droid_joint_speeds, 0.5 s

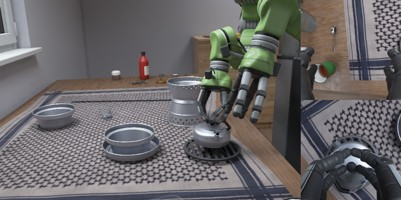R joints -14 -33 63 85 35 -109 125, 491 -95 118, 41 10 -91, 24 -97 0, 0, tips 18 -6 146, 18 7 146, -18 16 146, -18 -16 147. L joints -11 -2 78 38 36 -108 82, 637 81 211, 41 -10 -90, -75 -60 -28, 126, tips 18 74 147, 18 -74 147, -18 -74 147, -18 74 147. Torso joints 694. Camera 1251 418 438, -67 -69 -27, -71 71 -4

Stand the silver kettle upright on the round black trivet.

[0.00, 0.01, -0.08, -0.02, -0.06, 0.12, -0.06, 1.00, 0.000, -0.007, 0.001, 0.000, 0.006, 0.001, 0.000, 0.003, 0.001, 0.000, -0.003, 0.000, 0.00, 0.00, 0.00, 0.00, 0.00, 0.00, 0.00, 0.00, 0.000, 0.000, 0.000, 0.000, 0.000, 0.000, 0.000, 0.000, 0.000, 0.000, 0.000, 0.000, 0.000]
